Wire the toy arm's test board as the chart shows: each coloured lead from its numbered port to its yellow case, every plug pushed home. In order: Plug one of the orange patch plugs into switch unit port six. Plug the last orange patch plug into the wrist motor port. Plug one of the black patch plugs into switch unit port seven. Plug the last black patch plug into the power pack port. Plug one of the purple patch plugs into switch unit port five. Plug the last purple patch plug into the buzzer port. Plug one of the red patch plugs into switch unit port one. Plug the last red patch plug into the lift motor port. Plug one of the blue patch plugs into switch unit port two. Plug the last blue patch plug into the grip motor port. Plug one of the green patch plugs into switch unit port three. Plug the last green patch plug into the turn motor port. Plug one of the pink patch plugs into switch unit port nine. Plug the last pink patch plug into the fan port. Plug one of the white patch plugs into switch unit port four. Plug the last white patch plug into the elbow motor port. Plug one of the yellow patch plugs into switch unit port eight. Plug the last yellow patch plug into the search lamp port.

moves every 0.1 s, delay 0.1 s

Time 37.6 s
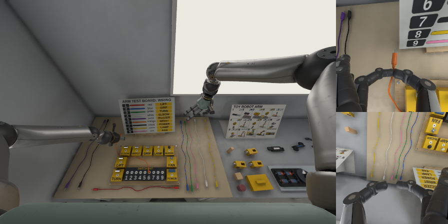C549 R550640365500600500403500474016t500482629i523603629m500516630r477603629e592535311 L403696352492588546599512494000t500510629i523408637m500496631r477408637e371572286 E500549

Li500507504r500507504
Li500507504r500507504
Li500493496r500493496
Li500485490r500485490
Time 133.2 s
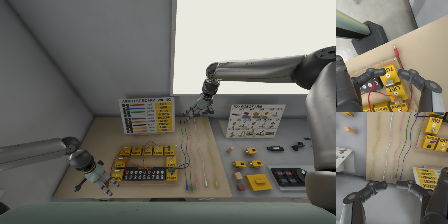C549 R550640366500600500403500474016t500482629i523603629m500516630r477603629e592535312 L405688278505596474411517544023t500521629i523397629m500481631r477397629e357567259 E500549

L498540497483498511500
L502530500490499507500
L502514498
L501502498
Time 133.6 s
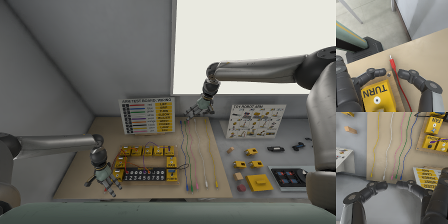C549 R550640365500600500403500474016t500482629i523603629m500516630r477603629e591535311 L403702276493588453408513538023t500521629i523397629m500481631r477397629e370580280 E500549

hold
hold
hold
hold
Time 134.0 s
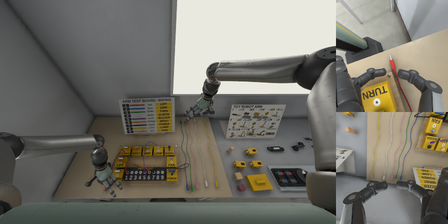C549 R550640365500600500403500474016t500482629i523603629m500516630r477603629e592535312 L403702276493588453408513538023t500521629i523397629m500481631r477397629e371581281 E500549

hold
L499507492500493500500
L497515486500486500500
L497518488500489500500
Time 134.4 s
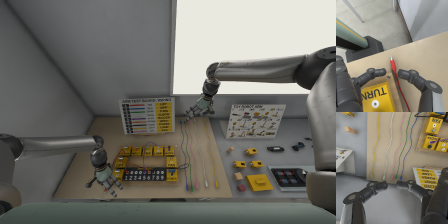C549 R550640365500600500403500474016t500482629i523603629m500516630r477603629e591535311 L402704274496588452406513531023t500521629i523397629m500481631r477397629e371582280 E500549

L499515496
L501511499
L502508500500500500500
L501504500
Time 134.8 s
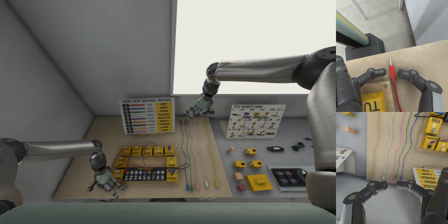C549 R550640365500600500403500474016t500482629i523603629m500516630r477603629e592535312 L402710272500588452404513525023t500521629i523397629m500481631r477397629e372585279 E500549

hold
hold
L500500498t500497500m500504500
L500501499t500495500m500505500
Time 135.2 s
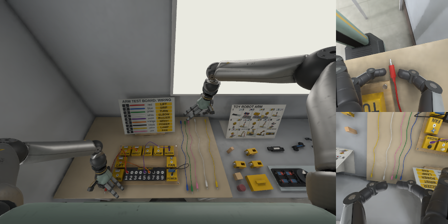C549 R550640365500600500403500474016t500482629i523603629m500516630r477603629e592535312 L402711273500588452404513525022t500521629i523397629m500481631r477397629e372586279 E500549

L501500499m500505500
Lm500505499
Lt500497500m500505499
L500500499t500497500m500505500
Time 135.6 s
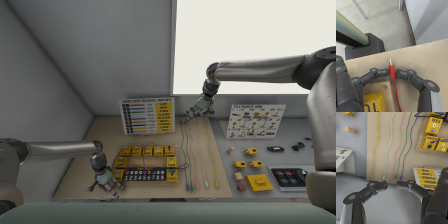C549 R550640365500600500403500474016t500482629i523603629m500516630r477603629e592535311 L402711272500588452404513525012t500516629i523397629m500487631r477397629e372586279 E500549

Lt500497500m500505500
L501498499t500501500m500501500
L501495499t500499499i500501501m500504497r500501501
L500493499t500496497i500505504m500508494r500504504
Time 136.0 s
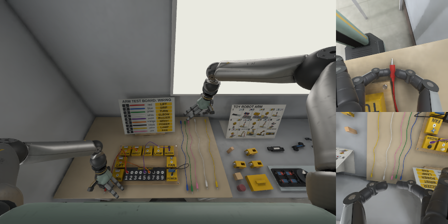C549 R550640365500600500403500474016t500482629i523603629m500516630r477603629e592535312 L402711272500588452404513525008t500515629i523397629m500490631r477397629e372586279 E500549

Lt500494497i500508507m500509495r500506505
Lt500496498m500505498r500507506
L501499500i500506505r500506505
Li500506504r500506505
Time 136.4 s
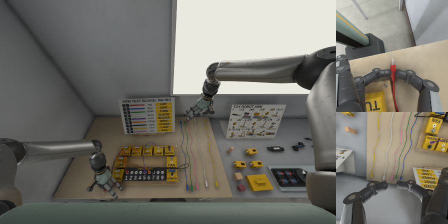C549 R550640365500600500403500474016t500482629i523603629m500516630r477603629e592535312 L402709272500588452404513525006t500515629i523404635m500491630r477403634e371585278 E500549

Lr500505504
hold
L496497500500504500500i500505503
L487494501501511500500i500506504r500501501
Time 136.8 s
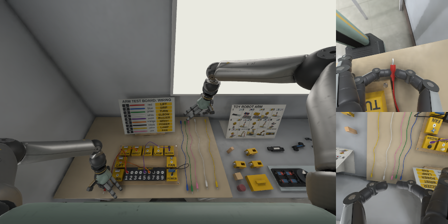C549 R550640365500600500403500474016t500482629i523603629m500516630r477603629e592535311 L402709273500588452404513525006t500515629i523410639m500491630r477409639e371585278 E500549

L479494502501518500500
L474499503500523500500
L475504503500523500500
L478509503500519500500t500495497m500506497r500501500e507502509
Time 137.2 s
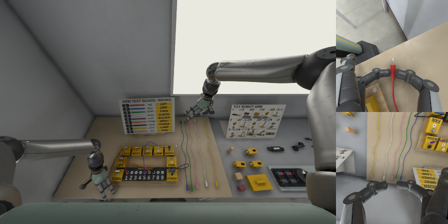C549 R550640365500600500403500474016t500482629i523603629m500516630r477603629e592535312 L392709274487588455415514551006t500515629i523415642m500491630r477410639e371583279 E500549

L485508502500512501500m500507496r500501501
L493504500i500501500m500506497r500502501
L499501499500501501500m500508496r500505503
Lt500494497i500501500m500509495r500504503
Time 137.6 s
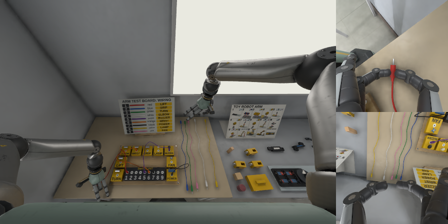C549 R550640365500600500403500474016t500482629i523603629m500516630r477603629e591535311 L386711275480588457424514563006t500514628i523416643m500491630r477409638e372584281 E500549

L500501499500500500500i500503501m500510494r500505503
Lt500493496i500504502m500512493
Li500504502r500503502
L500500499t500496498i500501500m500506497r500501501
Lt500499500i500498499m500501500
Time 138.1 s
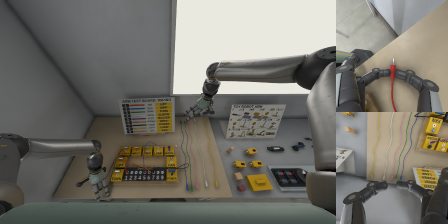C549 R550640365500600500403500474016t500482629i523603629m500516630r477603629e591535312 L387711275481588457424514563006t500514628i523420644m500491630r477410639e373584282 E500549

Lt500501500m500499500r500501500
Lr500499500
Lt500502500m500498500r500501500
L501499498t500502500
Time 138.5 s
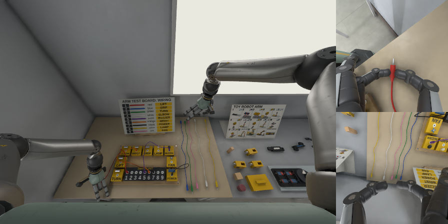C549 R550640365500600500403500474016t500482629i523603629m500516630r477603629e592535311 L387711275481588457424514563007t500515628i523418643m500490630r477410639e373584282 E500549

L501495498t500505500i500498499m500494500r500499500
L501488499i500489493m500493500r500494496
L502483503i500486492r500491493
L505481508i500485490r500492493
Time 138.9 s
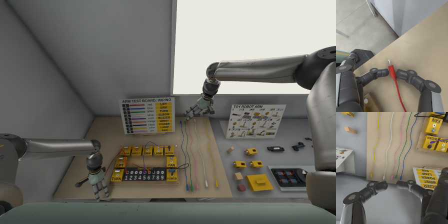C549 R550640365500600500403500474016t500482629i523603629m500516630r477603629e592535311 L387709275480588457424514563015t500518628i523416642m500485630r477407637e372582281 E500549

L506483511i500489492
L507487513i500493494r500497498
L506492510t500500501
L504496505i500498498r500496497
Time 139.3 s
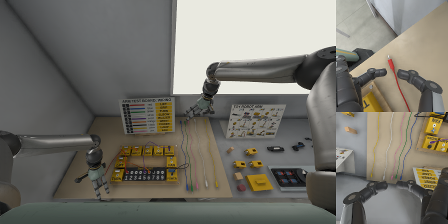C549 R550640365500600500403500474016t500482629i523603629m500516630r477603629e592535312 L389702279480588457424514563020t500520628i523400631m500482630r477403634e371579282 E500549

Lr500495496
Li500499499
hold
hold
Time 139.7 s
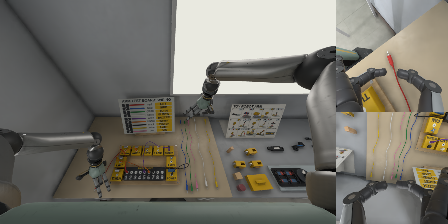C549 R550640365500600500403500474016t500482629i523603629m500516630r477603629e592535311 L390701281480588457424514563020t500520629i523398630m500482630r477399630e372579283 E500549

hold
L500509499501504500500
L499518499501507501500
L499520498500506501500
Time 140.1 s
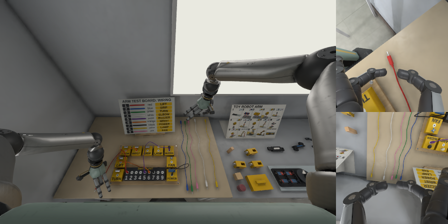C549 R550640365500600500403500474016t500482629i523603629m500516630r477603629e592535311 L389703281480588458425514565020t500520629i523398629m500482630r477397629e372580283 E500549

L500517499500504500500
L500513499
L501510499
L501505499
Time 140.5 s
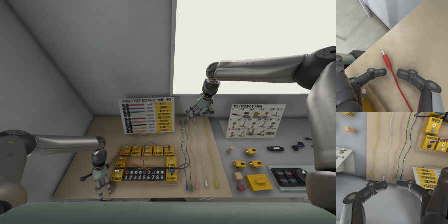C549 R550640365500600500403500474016t500482629i523603629m500516630r477603629e592535311 L389711281476588459429513569020t500520629i523398629m500482630r477397629e376585285 E500549

hold
hold
Lt500502502
hold
Lt500502503
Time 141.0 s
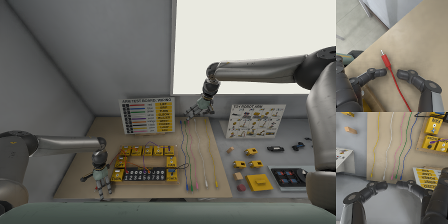C549 R550640365500600500403500474016t500482629i523603629m500516630r477603629e591535312 L388712281476588459429513569019t500518627i523398629m500482630r477397629e376585285 E500549

Lt500501502m500502500
L502500498t500497502m500505500
L503498498
Lt500497501m500505500
Lt500497501m500505500
L501500499t500497500m500505500
